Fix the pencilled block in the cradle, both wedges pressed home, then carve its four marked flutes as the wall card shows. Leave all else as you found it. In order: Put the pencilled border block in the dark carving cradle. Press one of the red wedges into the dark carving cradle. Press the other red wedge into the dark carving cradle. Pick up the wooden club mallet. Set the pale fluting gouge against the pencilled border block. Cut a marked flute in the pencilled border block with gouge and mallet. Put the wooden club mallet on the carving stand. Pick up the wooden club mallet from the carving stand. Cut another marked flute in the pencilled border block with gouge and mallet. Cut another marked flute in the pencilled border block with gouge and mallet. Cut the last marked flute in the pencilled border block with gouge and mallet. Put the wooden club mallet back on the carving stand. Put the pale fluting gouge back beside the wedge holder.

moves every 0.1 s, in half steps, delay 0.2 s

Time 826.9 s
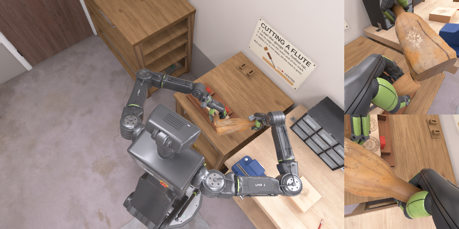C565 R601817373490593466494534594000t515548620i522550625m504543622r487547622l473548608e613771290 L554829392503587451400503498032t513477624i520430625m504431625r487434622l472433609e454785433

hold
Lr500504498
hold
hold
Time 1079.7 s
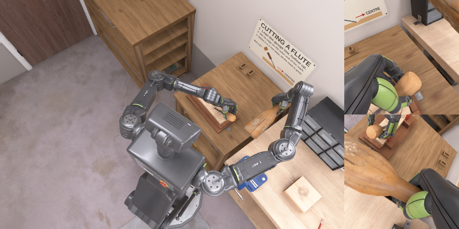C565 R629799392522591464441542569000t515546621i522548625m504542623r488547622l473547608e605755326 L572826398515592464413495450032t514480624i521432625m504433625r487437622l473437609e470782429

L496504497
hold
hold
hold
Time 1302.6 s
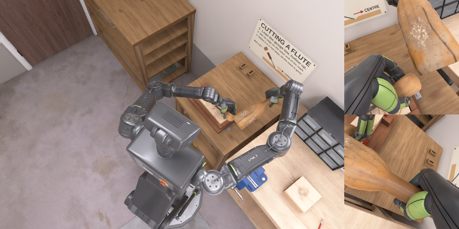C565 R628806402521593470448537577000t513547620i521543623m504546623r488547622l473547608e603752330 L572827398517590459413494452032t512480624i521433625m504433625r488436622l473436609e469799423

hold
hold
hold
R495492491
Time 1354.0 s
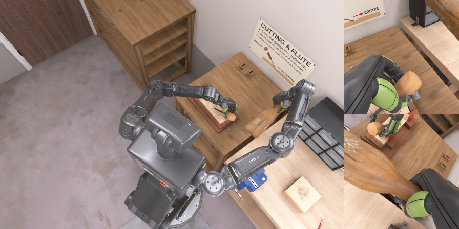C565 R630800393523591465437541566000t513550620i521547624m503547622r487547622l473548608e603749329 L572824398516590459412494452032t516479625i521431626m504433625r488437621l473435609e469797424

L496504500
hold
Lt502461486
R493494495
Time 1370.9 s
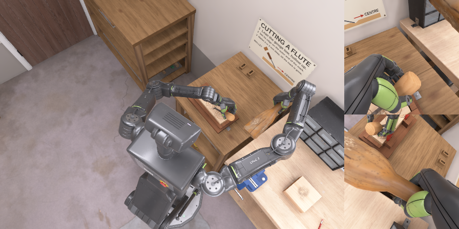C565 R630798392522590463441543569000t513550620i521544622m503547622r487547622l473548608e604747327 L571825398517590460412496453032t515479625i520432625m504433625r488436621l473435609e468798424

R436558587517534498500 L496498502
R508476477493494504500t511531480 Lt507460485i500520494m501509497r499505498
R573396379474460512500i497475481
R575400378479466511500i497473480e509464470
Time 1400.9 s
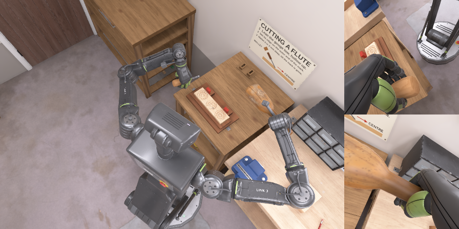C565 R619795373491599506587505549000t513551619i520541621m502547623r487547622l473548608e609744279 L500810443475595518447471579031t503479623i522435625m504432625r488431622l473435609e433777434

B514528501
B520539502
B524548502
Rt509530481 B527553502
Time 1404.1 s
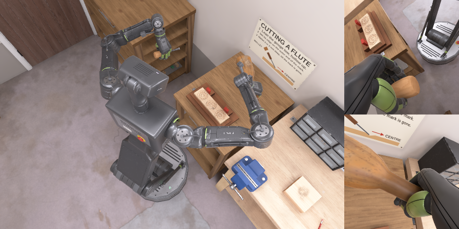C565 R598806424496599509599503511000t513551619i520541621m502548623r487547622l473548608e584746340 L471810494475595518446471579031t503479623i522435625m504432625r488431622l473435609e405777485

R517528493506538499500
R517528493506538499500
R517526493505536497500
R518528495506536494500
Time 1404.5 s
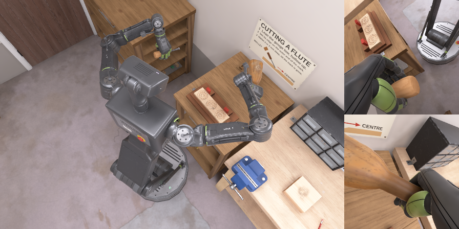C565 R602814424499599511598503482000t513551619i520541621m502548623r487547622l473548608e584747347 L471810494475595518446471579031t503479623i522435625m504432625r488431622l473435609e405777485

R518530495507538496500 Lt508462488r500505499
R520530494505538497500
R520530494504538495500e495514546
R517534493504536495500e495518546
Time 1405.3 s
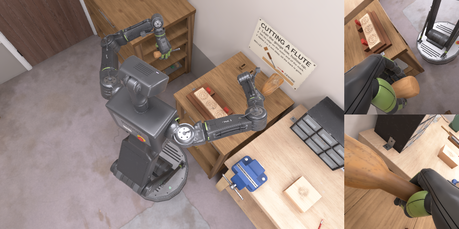C565 R611831422507599510574501433000t513551619i520541621m502548623r487547622l472548608e584755362 L471810494475595518446471579031t502479623i522435625m504432625r488431622l473435609e405777485

R510546497504520495500
R505532497504514495500
R503516496504510495500
R501502497
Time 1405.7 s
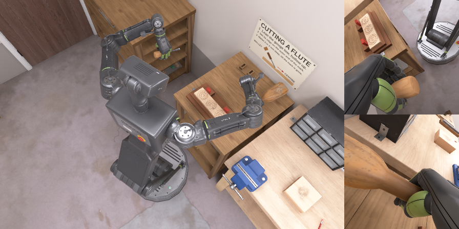C565 R615844421509599508561502421000t513551619i520541621m502548623r487547622l472548608e582763368 L471810494475595518446471579031t502479623i522435625m504432625r488431622l473435609e405777485

R499496498502500492500
hold
hold
hold
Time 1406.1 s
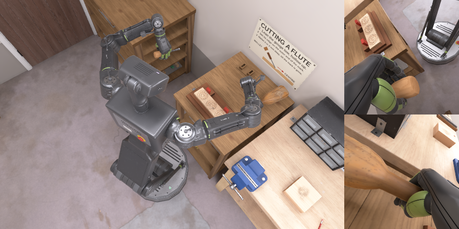C565 R615847421509599508557502418000t513551619i520541621m502548623r487547622l472548608e582765370 L471810493475595518446471579031t502479623i522435625m504432625r488431622l473435609e405777485

R497492499503500494500
R498496501501500493500
R501502502499500494500
R505510504497500495500
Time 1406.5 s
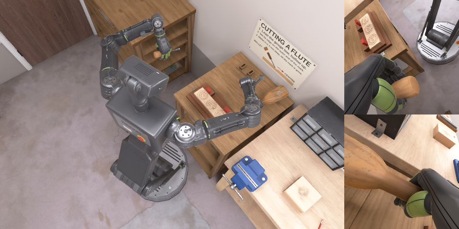C565 R615847421511599508558501418000t513551619i520541621m502548623r487547622l472548608e582765370 L471810494475595518446471579031t502479623i522435625m504432625r488431622l473435609e405777485

R507516505495498496500t509531480m503490495
R506518506495498496500
R504514503e486514528
R501508502
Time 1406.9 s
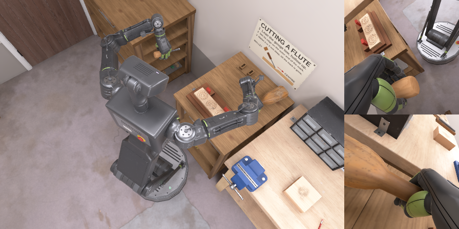C565 R617851422510599503558497419000t513551619i520541621m502547623r487547622l472548608e580768374 L471810494475595518446471579031t502479623i522435625m504432625r488431622l473435609e405777485

R499500498503500494500
R497502499499500498500t504517492i499489494m502495497
Rt500499500i500499500m500499500 Lt510462488m500514494r501506498
R497498499t500498500i500502500m500502500r500502500l499502500
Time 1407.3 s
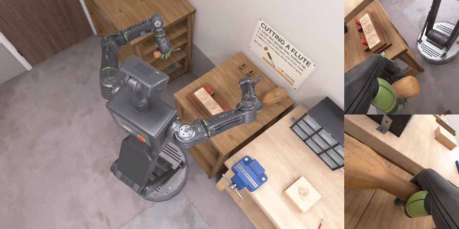C565 R617854423511599502558496419000t513552619i520541621m502547623r487547622l472548608e579770377 L471810494475595518446471579031t502479623i522435625m504432625r488431622l473435609e405777485

Rt500496500i500504500m499504499r500505500l499504500
Rt500489503i501510501m498511501r500510500l499512501
Rt501481506i501516504m499511502l501509501
Rt502474507i502520506m501509503l501507500
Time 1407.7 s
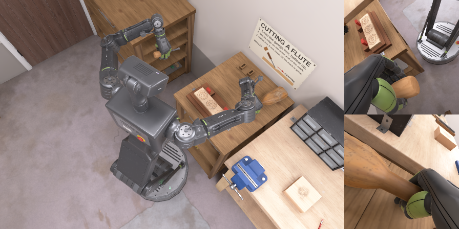C565 R617855423511599502558495419000t512551617i521544620m502550622r487550622l471551608e578771378 L471810494475595518445471579031t503480623i522435625m504432625r489431622l473435609e405777485

Rt505472506i502522506r500506500l501506500
Rt504483502i500511502m502502500l500504500
Rt502499500i499500500m502499500r500499500
Rt501503500m501498499
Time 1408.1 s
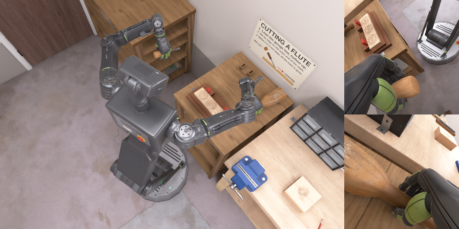C565 R617855423511599502558495419027t515522625i523567626m502561626r487561622l472563609e578771378 L471810494475595518445471579031t503480623i522435625m504432625r489431622l473435609e405777485

Rt500512498i499493498r500498500l500497500
Rt501526494i499488496m500495498r501496498l500496500
Rt503540486i499482493m501491496r501493497
Rt505547478i499477490m501486493r501491496l501498500
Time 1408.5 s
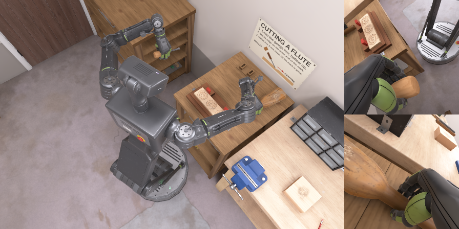C565 R617855423511599502558495419026t516522625i521563625m504561625r487560623l472561609e578771378 L471810494475595518445471579031t503480623i522435625m504432625r489431622l473435609e405777485

Rt503538483i499481492m501489495l502495499
Rt500503499i499495499m500501501r500501500l500499500
Rt499482506i500505502m499508504r500506503l499502500
Rt500483505i500505501m499509503l499503500 Lt508462487r500504499
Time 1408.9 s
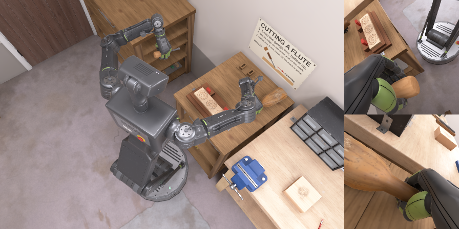C565 R617855423511599502558495419000t517548618i521555623m505550620r488552619l473559609e578771378 L471810494475595518446471579031t503480623i522435625m504432625r489431622l473435609e405777485

Rr500504501
Rl500501500
Ri500499500
Rt500499500i500501500m500502500r500502500l500502500
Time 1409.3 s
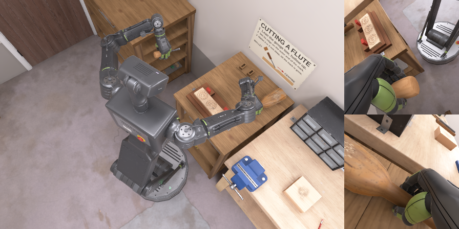C565 R617855423511599502558495419017t516528623i521562624m504559624r488558621l471562609e578771377 L471810494475595518445471579031t502479623i522435625m504432625r488431622l473435609e405777485

hold
hold
hold
Rt500500499i500501500m501501500r500502500l500502500
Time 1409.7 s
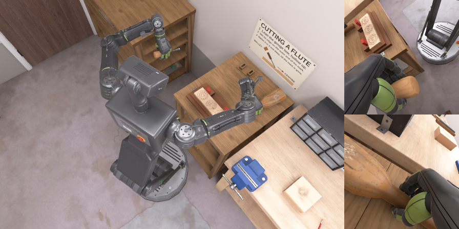C565 R617855423511599502558495419023t516525624i521564625m504562624r488561621l471564609e578771378 L471810494475595518445471579031t502479623i522435625m504432625r488431622l473435609e405777485

Ri500502500
Rm500501500
Rt501503500
Rt500501500i499503500m500507500r499509499l501508500
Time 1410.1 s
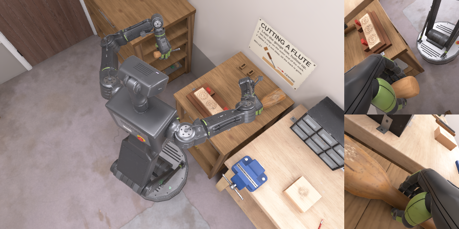C565 R617855423511599502558495419027t516523624i521566625m504564625r488563622l471566609e578771378 L471810494475595518445471579031t502479623i522435625m504432625r488431622l473435609e405777485

Rt500499500i499505500m500509500r499510499
Rt499496500i499508500m500509500r500509500l501508500
Rt499495500i500504500m500504500 Lt510462488
Rt499495501i501505501m500504501r500504501l500505500
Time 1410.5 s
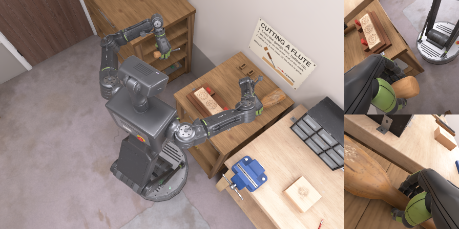C565 R617855423511599502558495419034t516522624i520570625m504571625r487572621l472573609e578770378 L471810494475595518445471579031t502479623i522435625m504432625r488431622l473435609e405777485

Rt500498501
Rt500497500i500505500m500505500r500505500l500505500
hold
hold
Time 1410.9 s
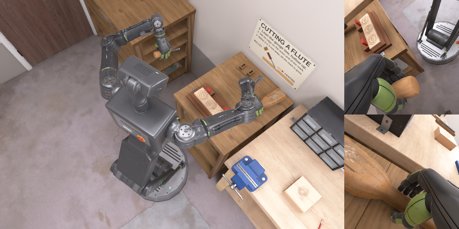C565 R617855423511599502558495419045t515517625i521576626m504576626r487577622l472579609e578770378 L471810494475595518445471579031t502479623i522435625m504432625r488431622l473435609e405777485

Rt500499500
Rt500496500i500503500m500503500r500503500l500503500
hold
hold
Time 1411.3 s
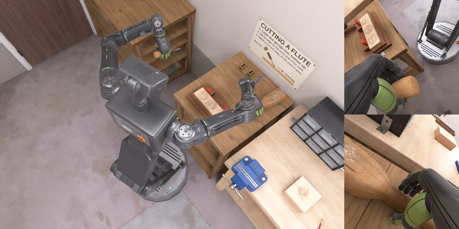C565 R617855423511599502558495419050t515515624i521579625m504580625r488580622l472582609e578771378 L471810494475595518445471579031t502479623i522435625m504432625r488431622l473435609e405777485

hold
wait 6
R501498502
R502498504
R500498504
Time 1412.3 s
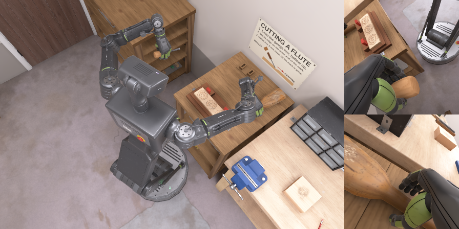C565 R617855423511599502558495419056t515511624i521582625m504582625r488583622l472585609e578771378 L471810494475595518445471579031t502479623i522435625m504432625r488431622l473435609e405777485

hold
hold
hold
R498488496
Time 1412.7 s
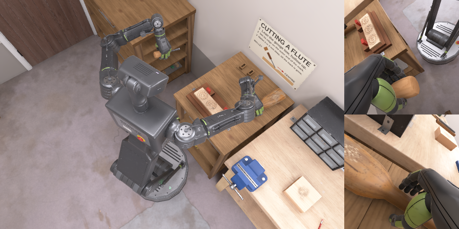C565 R618855424511599502558495419056t515511624i521582625m504582625r488583622l472585609e578771379 L471810494475595518445471579031t502479623i522435625m504432625r488431622l473435609e405777485

R498478496
R499464498
R499452498
R496442500500496500500
R491438500499490498500
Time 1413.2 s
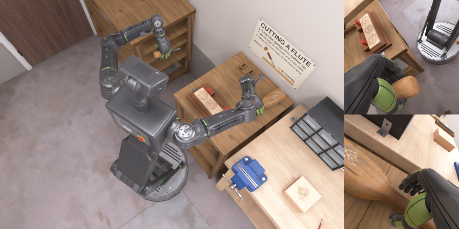C565 R618851424511599502558495419056t515511624i521582625m504582625r488583622l472585609e579769377 L471810494475595518445471579031t502479623i522435625m504432625r488431622l473435609e405777485

R487442500499484494500e507462483
R483450502497478490500e505462488
R480454504496472488500
R477456508495466487500
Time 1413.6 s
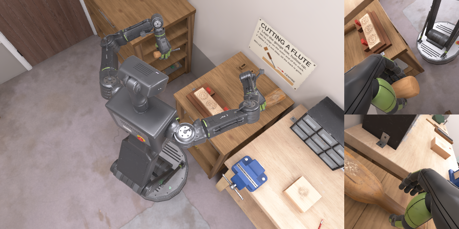C565 R616839424513599502564493423056t515511624i521582625m504582625r488583622l472585609e581761373 L471810494475595518445471579031t502479623i522435625m504432625r488431622l473435609e405777485

R475456509495464487500
R476458506495466487500
R476460506497466486500
R477462503498466488500
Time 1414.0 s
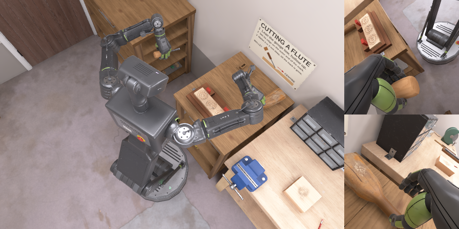C565 R612829426522598503579484441056t515511624i521582625m504582625r488583622l472585609e582754369 L471810494475595518445471579031t502479623i522435625m504432625r488431622l473435609e405777485

R476460506496466488500e506490477
R476458506495466487500
R476458506497464486500
R476456506496464484500 Lt511462488
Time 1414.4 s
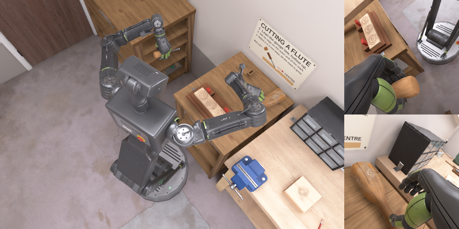C565 R608821428530595507589475463056t515511624i521582625m504582625r488583622l472585609e583750364 L471810494475595518445471579031t502479623i522435625m504432625r488431622l473435609e405777485

R476458506495466487500
R478460505496468488500
R477460503495466487500e506502465
R477458503497464486500
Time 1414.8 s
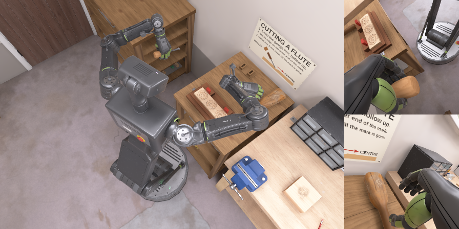C565 R603812430537592513593464488056t515511624i521582625m504582625r488583622l472585609e583746358 L471810494475595518445471579031t503479623i522435625m504432625r488431622l473435609e405777485

R477458503497464486500e506506460
R478458505497464486500e504504461
R478460505495466487500
R478460505496468488500
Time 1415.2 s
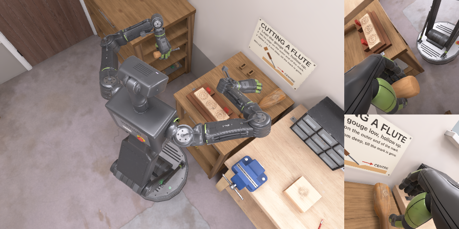C565 R598803431542588521588455513056t515511624i521582625m504582625r488583622l472585609e584746350 L471810494475595518445471579031t503480623i522435625m504432625r488431622l473435609e405777485

R478458505498466488500
R480458504497466486500
R481464503496468488500e501514459
R483470502497474490500
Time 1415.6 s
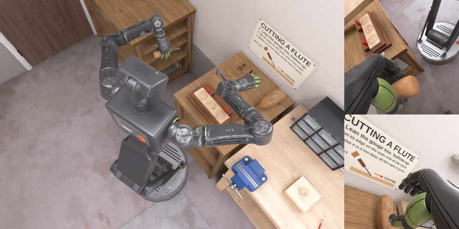C565 R594795433544585529577448536056t515511624i521582625m504582625r488583622l472585609e584745341 L471810494475595518445471579031t503480623i522435625m504432625r488431622l473435609e405777485

R489478501499482494500 Lt509462488r500504500
R492484502500488496500
hold
Lm500514494r500506499
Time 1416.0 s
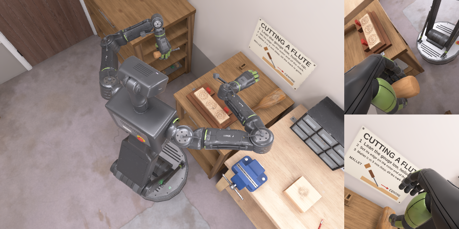C565 R591788434544583536565444551056t515511624i521582625m504582625r488583622l472585609e584747334 L471810493475595518445471579031t503480623i522435625m504432625r488431622l473435609e405777485

hold
hold
B500500498
R496496497 B500500493
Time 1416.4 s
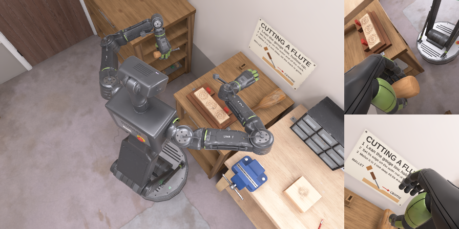C565 R590787435544582537563443553056t515511624i521582625m504582625r488583622l472585609e583747333 L471810494475595518445471579031t503480623i521435625m503432625r488431622l473435609e405777485

B500501486
Lt508462487m501514494 B500502478
R499498498 B499502470
B499502462
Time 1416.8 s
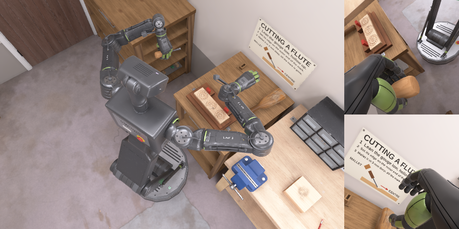C565 R591787432544582536564443551056t515511624i521582625m504582625r488583622l472585609e583747330 L474810493475595518447471580031t503480623i521435625m503432625r488432622l473435609e407777486

B499503455
B499503448
B499503442
B499504437
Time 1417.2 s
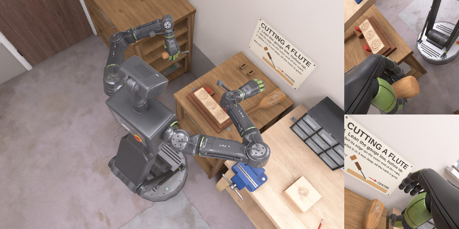C565 R597787417548582531569443544056t515511624i521582625m504582625r488583622l472585609e577747317 L486810491478595521456471585031t503480623i521435625m504432625r488431623l473435609e419777491

B499504433
B499504428
B498505425
B498505421
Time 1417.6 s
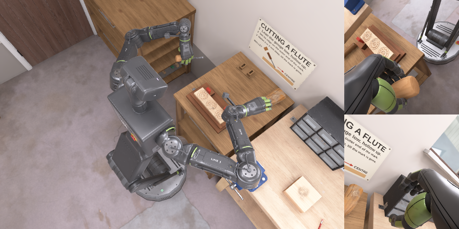C565 R602787391553582521576443531056t515511624i521582625m504582625r488583622l472585609e564747296 L507810484482595525473471592031t503480623i521435625m504432625r488431623l473435609e441777496

B499505419
B499505417
B498505415
Lr501507498 B498505415
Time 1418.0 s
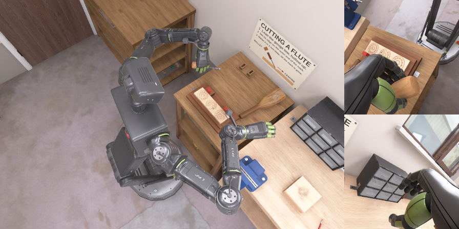C565 R601787357556582509581443512056t515511624i521582625m504582625r488583622l472585609e542747274 L530810470488595528494471596031t503479623i521435625m504432625r488431623l473435609e469777497

B499505417
B499505418
B499505418
B498505421
